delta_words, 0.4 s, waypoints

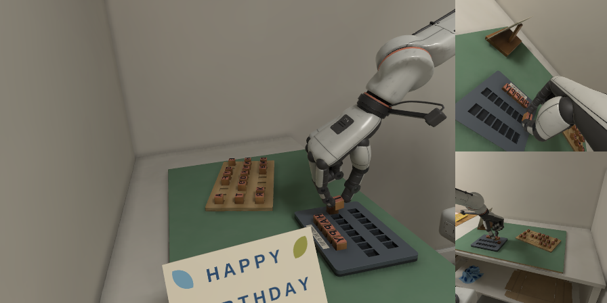R 206 351 633, 6 98 20, -98 10 -16, 4, tips 22 47 176, 23 82 178, 9 64 90, -14 61 79, -31 60 73. Base. Camera 431, -3 34 94, 100 9 0

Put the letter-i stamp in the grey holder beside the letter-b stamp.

R left 2 away 2 close 4t502517495i503483494m500500500r500500499l501500500 B500500500
